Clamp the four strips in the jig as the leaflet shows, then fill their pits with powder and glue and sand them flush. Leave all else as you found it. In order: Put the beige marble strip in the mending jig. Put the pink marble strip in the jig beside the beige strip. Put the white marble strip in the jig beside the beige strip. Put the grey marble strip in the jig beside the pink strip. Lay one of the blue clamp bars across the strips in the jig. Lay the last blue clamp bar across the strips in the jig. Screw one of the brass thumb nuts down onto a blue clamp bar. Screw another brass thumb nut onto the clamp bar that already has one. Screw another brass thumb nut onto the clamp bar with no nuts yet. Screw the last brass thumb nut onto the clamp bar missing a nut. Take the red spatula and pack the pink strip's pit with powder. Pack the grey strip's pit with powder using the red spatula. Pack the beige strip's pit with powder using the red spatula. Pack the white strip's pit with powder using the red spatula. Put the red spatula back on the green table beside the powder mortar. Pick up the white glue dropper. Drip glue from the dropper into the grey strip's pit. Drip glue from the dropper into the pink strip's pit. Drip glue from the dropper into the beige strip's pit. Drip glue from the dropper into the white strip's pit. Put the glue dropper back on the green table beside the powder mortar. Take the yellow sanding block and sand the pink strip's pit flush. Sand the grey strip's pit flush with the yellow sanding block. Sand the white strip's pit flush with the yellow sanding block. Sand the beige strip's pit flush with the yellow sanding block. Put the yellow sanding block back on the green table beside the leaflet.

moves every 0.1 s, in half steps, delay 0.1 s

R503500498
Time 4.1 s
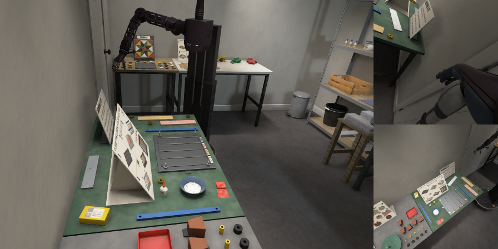C527 R383635719500600500457500410081t513490603i518589604m503590605r489590602l476588586e415540776

B500504499
B500513498
B499525496
B499538495
B499549493
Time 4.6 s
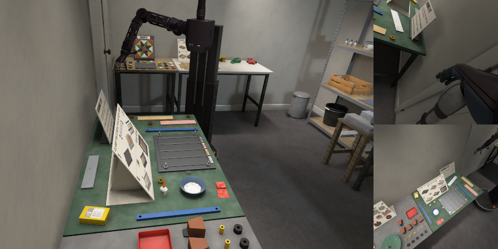C527 R390635717501600500456500410081t513490603i518589604m503590605r489590602l476588586e424539773

B499557492
B498563491
B498566490
B499566490
B499562491
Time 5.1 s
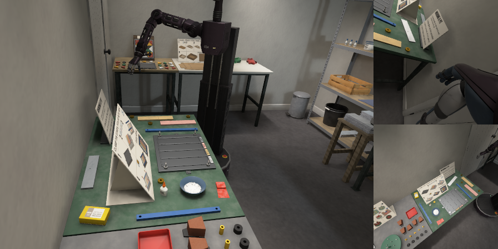C527 R419635708500600500453500412081t513490603i518589604m503590605r489590602l476588586e454540764

B499557492
B499548493
B499538494
B499527496
B500513498
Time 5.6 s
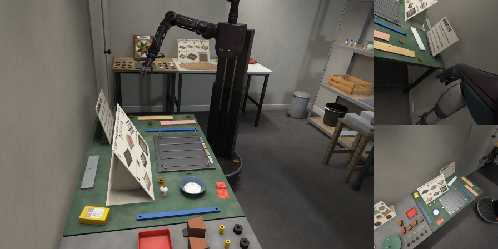C527 R440635700500600500451500413081t513490603i518589604m503590605r489590602l476588586e476541756

B502506499
B507508499
B513516498
B520525497
B526534496
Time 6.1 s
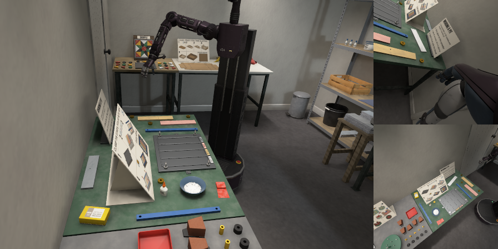C527 R442635695500600499450500413081t513490603i518589604m503590605r489590602l476588586e480540748

B531541495
B536546494
B539550494
B540552494
B542555493
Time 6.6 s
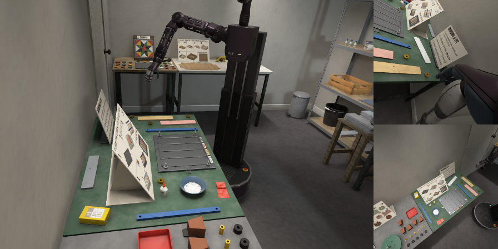C527 R453635671500600500449500414081t513490603i518589604m503590605r489590602l476588586e489540728

B543556493
B543554493
B541553493
B538549494
B534544495
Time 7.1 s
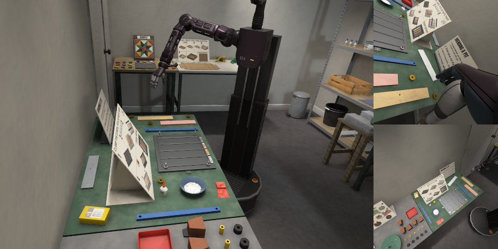C527 R465635641500600500447500415081t513490603i518589604m503590605r489590602l476588586e503540698

B530538495
B525532496
B518524497
B512515498
B506507499
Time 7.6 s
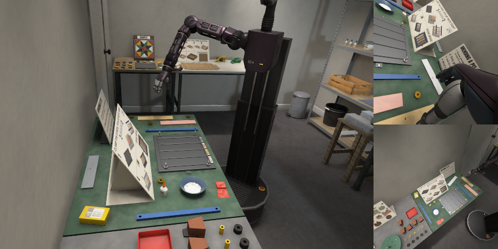C527 R473635622500600500445500416081t513490603i518589604m503590605r489590602l476588586e512541677

hold
hold
hold
hold
R506498495
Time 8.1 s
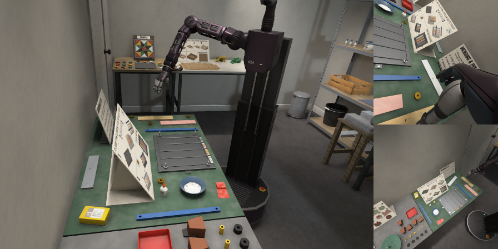C527 R473635622500600500445500416081t513490603i518589604m503590605r489590602l476588586e512540675

hold
hold
hold
hold
Rr500496501
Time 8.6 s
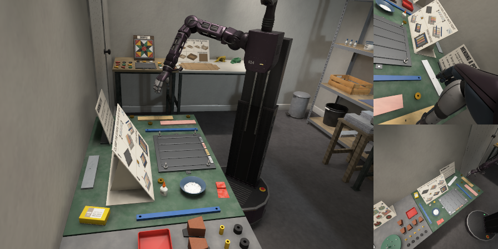C527 R473635622500600500445500416081t513490603i518589604m503590605r489590602l476588586e512540675

Ri501500500m501500500r500476499l501487505
Ri502500500r501449481l504461502
Rm502500500r502450459l506447481
Rr503471456l505460461
Rr502493472l503483465
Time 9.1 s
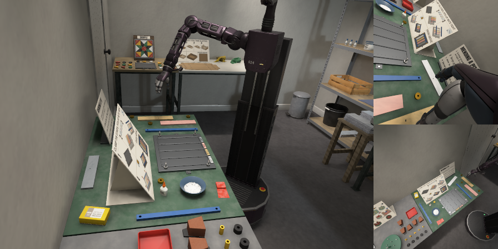C527 R473635622500600500445500416081t513490603i520589604m505590605r491535574l481539579e512540675

Rl501499483
Rr500501497
R498498504501500502500t500502501i500498501m500499500l500501497
R493496511501496502500t500507502i500495502m500496501r500500498
R495500504500486500500t500504501i500495501m500495500r500499500
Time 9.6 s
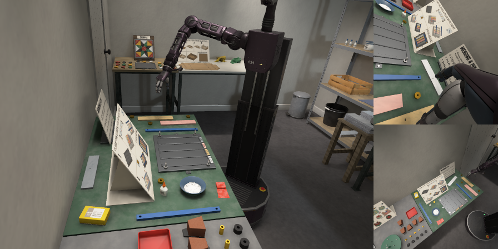C527 R472635623500600500445500416081t513490604i520588605m505589605r492534556l482533551e513540675

R496502501499474498500t500503501i500499500m499500500r500499500
R490502503500466500500t500509502i500498501m500498500r500501500l500500499
R484500505500462500500t500504500i500497500m500496500r500501500
R481500508501462502500m500496500
R480502511500462503500t500499499m500496500l501500500
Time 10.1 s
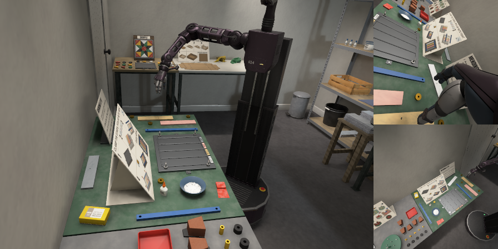C527 R469635625501600500468500405070t513500606i520582606m505583606r492534555l482533550e515552683

R480504513498460501500t500501499i500498499m500496499
R481506515500460500500i500497500m500496500
R480508513501460502500t500508501i500497501m500496500
R482510512501464502500t500520500i500490501m500491500r500500497l500500498
R483510511500468500500t500505500i500498500m500498500r500499500l499500500
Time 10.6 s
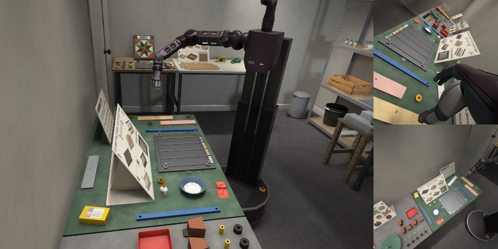C527 R464637629500600500503500400062t513504605i520578606m505578605r492534555l483533550e513561679

R489508509500474500500t500508499i500496499m500495499r500500499l500500499
R495506507501482502500t500488499i500505499m500504500r500500502l500500501
R498502504501490502500
Rl500500501
hold
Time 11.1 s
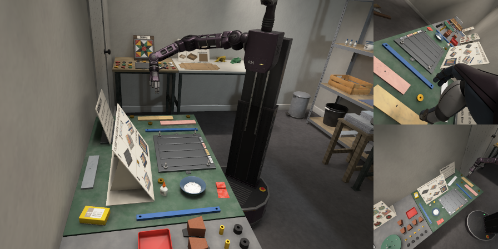C527 R461639631500600499520500402062t513502604i520577605m505577605r492534556l482533550e511569673

hold
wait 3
R506498498
hold
hold
hold
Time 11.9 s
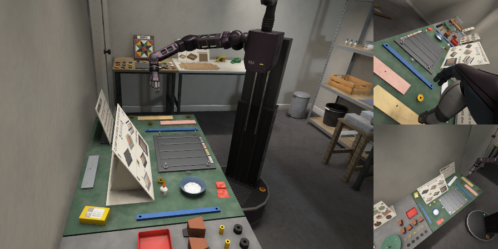C527 R461639631500600500520500402064t513501604i520577605m505577605r492534556l482533550e511569673

hold
R503506497e499508496
R504518499e499522498
R503532500e499536498
R500544500e499548496
R502552499e497554493
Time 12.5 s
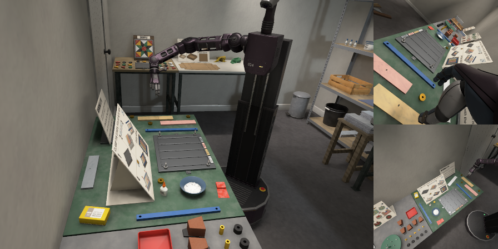C527 R461645631500600500520500402064t513501604i520577605m505577605r492534556l482533550e511575673

R503554497e499554493
R503542500e500546497
R503536500e499540498
R504540499e499544498
R503542497e497548497
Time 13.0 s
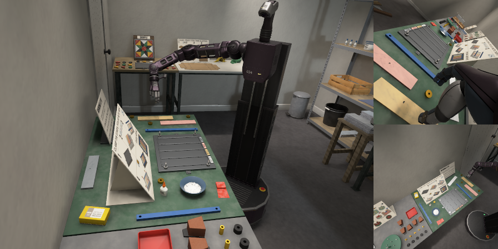C527 R461656631500600500520500402064t513501604i520577605m505577605r492534556l482533550e511584672

R502542499e500546497
R502540499e500544497
R503538500e500542497
R503534500e499538498
R502538499e499542498
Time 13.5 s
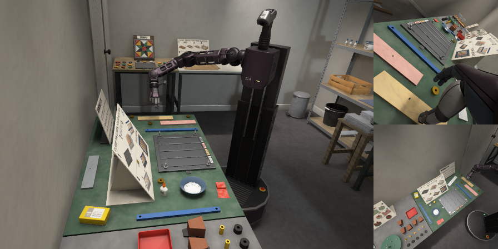C527 R461667631500600500520500402064t513501604i520577605m505577605r492534556l482533550e511595672

R503540497e500546500
R503532497e501542502
R503518500e500528503
hold
R502500499
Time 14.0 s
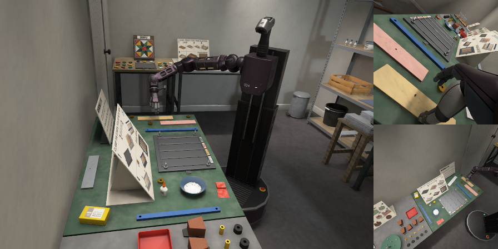C527 R461674631500600500520500402064t513501604i520577605m505577605r492534556l482533550e511604673

hold
hold
hold
R503512500
R501526502
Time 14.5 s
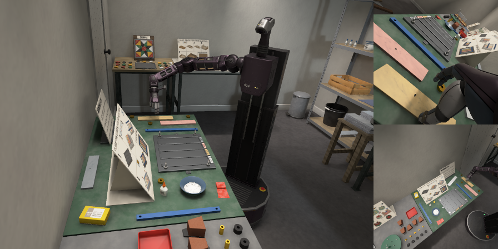C527 R461674630500600500520500402064t513501604i520577605m505577605r492534556l482533550e511604673

R498540501
R497546500502502499500
R497542500
R499528498
R502514499
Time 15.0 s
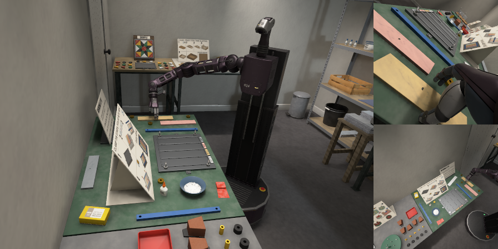C527 R460685631501600500519500402064t513501604i520577605m505577605r492534556l482533550e511613666

hold
R503500500
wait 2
R503500500
R503504500
R504506499
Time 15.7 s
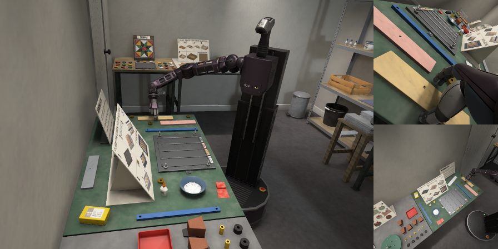C527 R460686631500600500519500402064t513501604i520577605m505577605r492534556l482533550e511614666

R503506497
R502506499
R502506499
R503506500
R504508499
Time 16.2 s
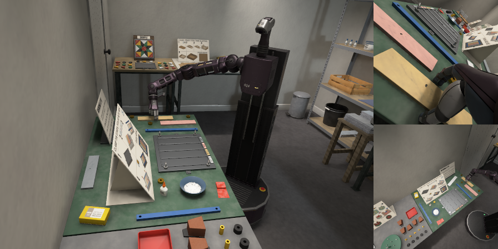C527 R460688631500600500519500402064t513501604i520577605m505577605r492534556l482533550e511616664

R504508499
R503498500
hold
hold
hold
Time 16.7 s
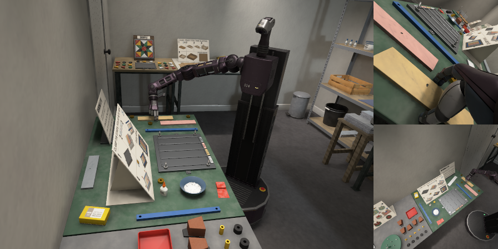C527 R460689631500600500519500402064t513501604i520577605m505577605r492534556l482533550e511616664

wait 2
R503498497500498500500
Rt500506500i500495500m500495500
R503500497
Rt500506500i500495500m500495500
Rt500505500i500495500m500495500
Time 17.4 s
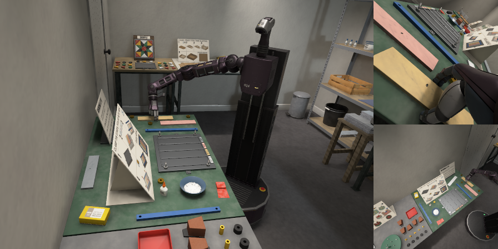C527 R460689631500600500520500402055t513506604i519573605m505574605r492534556l482533550e511616663

Rt500505500i500495500m500495500
Rt500505500i500495500m500495500
Rt499500500i501500500m500495500
Rt500505500i500498500m500498500
Rt501518498i499492499m500493499r500500498l500500499
Rt502530493i499485498m500487497l501500498
Rt503533491i499483497m500484496r500500497
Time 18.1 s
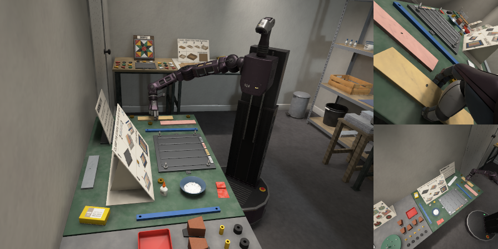C527 R460689631500600500520500402046t513510604i520569605m505569605r492534555l482533550e511616663

Rt503533491i499482497m500483496l501501498
Ri498481497r500500498l501500498
Rt503533490r500500498l500500498
Rr500500498l500500498
hold
R503488497i499482497r500500498l500500498
R504470499
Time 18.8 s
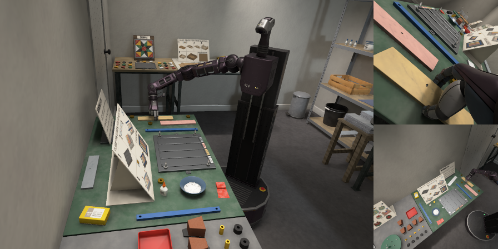C527 R460688631500600500520500402044t513512605i519568605m505569605r492534551l482533545e511616664

R506442495
R510418487r500501498l500501499
R520418464
R534446431
R546476407
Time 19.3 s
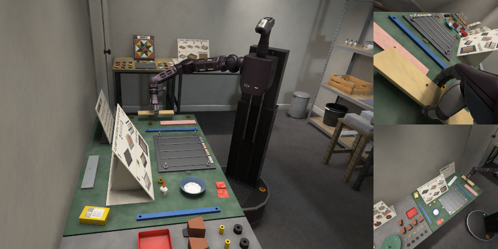C527 R463674626500600501520501402044t513512605i520568605m506569605r492535548l482534543e511604673

R550488396r499501499l500501499
R551490397498500501500
R551490397
R551490397
R549492399
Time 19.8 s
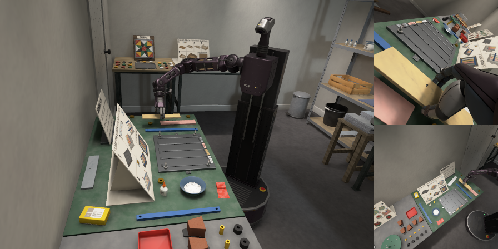C527 R473672603500600501520501402044t513512605i520568605m506569605r491535547l482535543e510606669

R549494399e489522448
R549494399e489520442
R549494399e492520439
R552496399e496524434
R551498400e499522432
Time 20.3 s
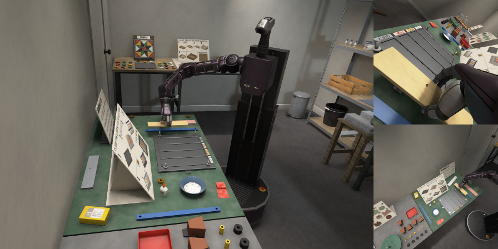C527 R486671576500600500520500402044t513512605i520568605m506569605r491535547l482535542e508612656

R551500400e501522422
R549500401e504520419
R551500397e511518414
R551502400e515516413
R551502400
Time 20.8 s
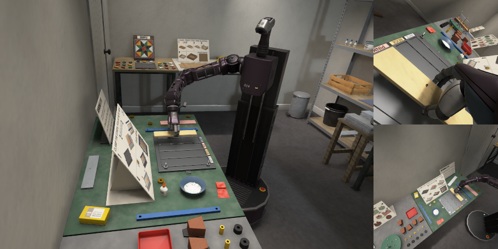C527 R498672551500600500520500402044t513512605i520569605m506569605r491535547l482535542e509617636

R548508407
R543514416
R532524441
R517532471
R505528493
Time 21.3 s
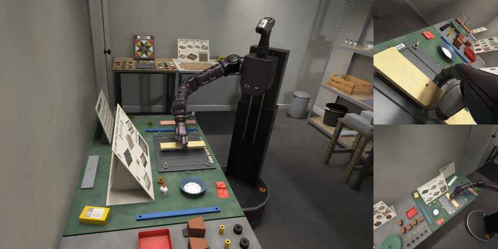C527 R509676528500600500520500402044t513512605i520569605m506569605r491535547l482535542e516621614

R501512502
hold
hold
hold
hold
hold
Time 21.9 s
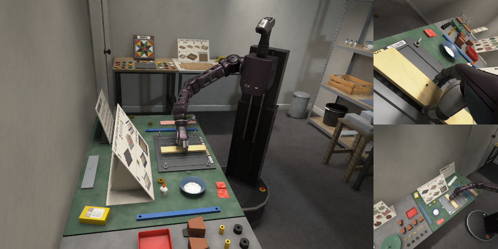C527 R509680527500600500520500402044t513512605i520568605m506569605r491535547l482535542e517623613

R503496503
hold
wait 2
R500500500496500501500
R497504500493502503500
R497508500488502504500
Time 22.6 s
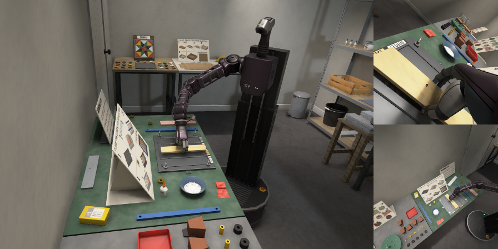C527 R508680527499600498520498402044t513512605i520568605m506569605r491535547l482535542e517624614

R500508503485502504500
R503510503488502502500
R503508503
R503506500
R503500500500498500500t504533490m499483495r500501500
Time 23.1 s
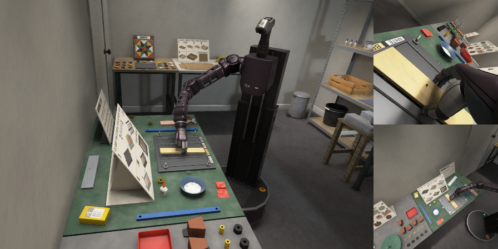C527 R508683527497600490518491402044t513512605i520568605m506569605r491535547l482535542e518626617

R504498499501496502500
R504498499504496502500
R503498497510498502500
R503500497515500503500
R504500499513500503500
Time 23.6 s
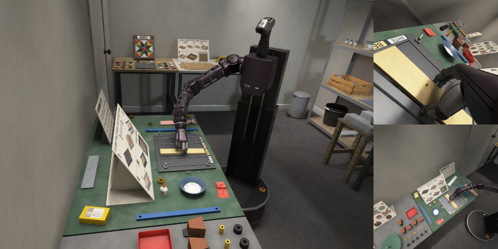C527 R508684527497600494520494402044t515512605i520569605m505568605r491536547l482535542e518626615

R504498499507502502500
R507500502504502502500
R510498502
hold
hold
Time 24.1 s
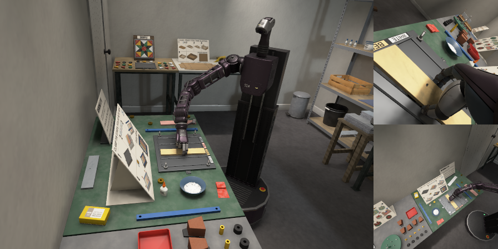C527 R509684527495600500519501402044t515512605i520569605m505568605r491536547l482535542e519625612

Rt501533490
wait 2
R503500500t500518497i500491499m500492498
R503498500t501500500i500499500m500499500
Rt500498500i500502500m500502500
R503496500t500496500i500504500m500504500
Rt499492499i500508500m500508500r500500501l500500501
Ri500506500m500506500r500500503l500498504
